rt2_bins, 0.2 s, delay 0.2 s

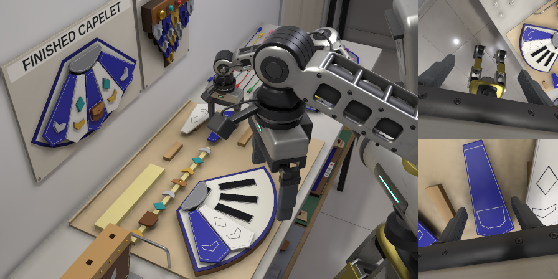R 284 -631 866, 0 1 -100, 77 -64 -1, 76. L 393 95 1299, 0 0 -100, 0 -100 0, 110. Base. Camera 587 583 1800, -16 -76 -63, -98 21 0

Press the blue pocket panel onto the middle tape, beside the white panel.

0 128 128 127 128 128 128 80 128 128 128 128 128 128 0 128 128 128
